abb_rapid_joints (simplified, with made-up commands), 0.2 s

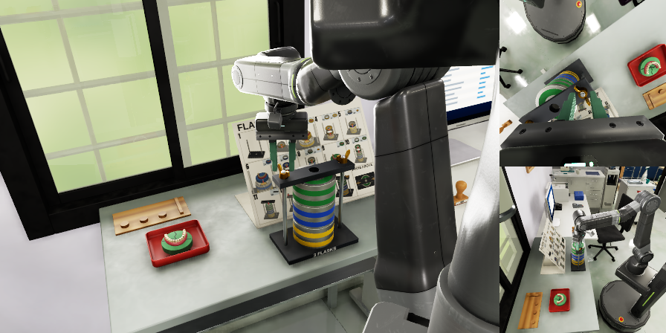R joints -59 26 72 0 82 -144, 368 390 249, 0 -1 -100, -40 92 -1, 27. Torso joints 366. Camera -347 26 684, 74 47 -48, 51 -86 -7
MoveAbsJ [-59.3,25.9,72.4,-0.2,81.8,-144.2], v10, fine, tool0;
g_MoveTo 27.2;
Set_torso [365.7];

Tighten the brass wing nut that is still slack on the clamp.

MoveAbsJ [-59.3,26.2,73.4,-0.1,80.6,-144.2], v40, fine, tool0;
